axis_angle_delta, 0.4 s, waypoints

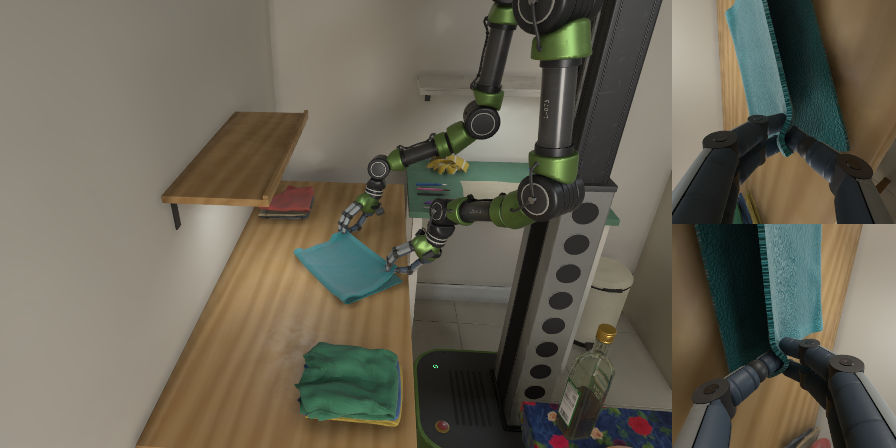R 502 -146 50, 62 54 -57, 43 37 82, 0, tips 0 -10 146, 12 4 147, -12 3 147. L 350 58 50, 82 7 -57, -56 -5 -82, 0, tips 0 7 145, 12 -4 147, -12 -6 147. Base. Camera 398 1243 891, 8 -86 -51, -100 -9 -1

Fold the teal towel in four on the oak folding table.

right position: -0.1 -0.1 -0.4; rotation: -0.62 0.78 -0.01 2.7; thumb: 0.0 2.6 -1.5; index: 0.0 -2.0 -1.0; middle: 0.0 -2.0 -1.2
left position: -0.2 0.1 -0.4; rotation: 0.02 1.00 -0.01 2.5; thumb: 0.0 -2.5 -1.5; index: 0.0 1.9 -1.0; middle: 0.0 2.1 -1.1
base: 0.0 0.0 0.0
